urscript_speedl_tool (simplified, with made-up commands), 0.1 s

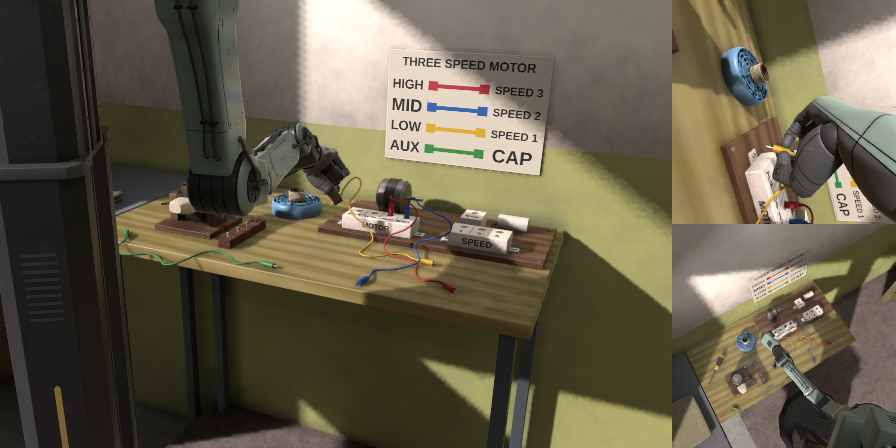R 19 449 1482, 57 80 21, -6 -21 98, 0, tips 22 42 129, 25 67 131, 8 53 79, -13 51 70. Base. Camera 1330, 1 33 94, 100 -2 0

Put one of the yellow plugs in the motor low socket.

speedl(in_tool([-0.122, -0.014, 0.049, -0.19, -0.62, -0.33]), a=5)
rq_move(254)
set_thumb([0.000, 0.000, 0.000])
set_index([0.000, 0.000, 0.000])
set_middle([0.000, 0.000, 0.000])
set_ring([0.000, 0.000, 0.000])
set_base([0.000, 0.000, 0.00])
